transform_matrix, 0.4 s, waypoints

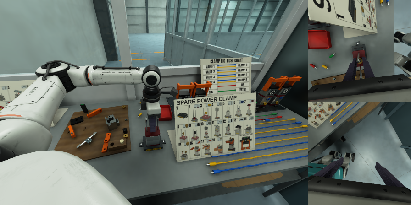R 260 -310 327, 0 0 -100, 0 -100 0, 128. L 422 267 137, 0 0 -100, -72 -70 0, 23. Base. Head 36 36. Camera 141 51 542, 65 48 -59, 59 -81 0
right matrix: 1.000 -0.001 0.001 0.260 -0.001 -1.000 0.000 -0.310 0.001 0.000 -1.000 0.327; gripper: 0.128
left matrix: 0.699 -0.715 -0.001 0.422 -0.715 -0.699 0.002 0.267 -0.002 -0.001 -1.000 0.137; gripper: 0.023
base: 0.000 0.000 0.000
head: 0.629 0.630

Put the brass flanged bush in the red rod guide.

left matrix: 0.699 -0.715 0.000 0.422 -0.715 -0.699 0.002 0.267 -0.002 -0.002 -1.000 0.127; gripper: 0.000
head: 0.629 0.631
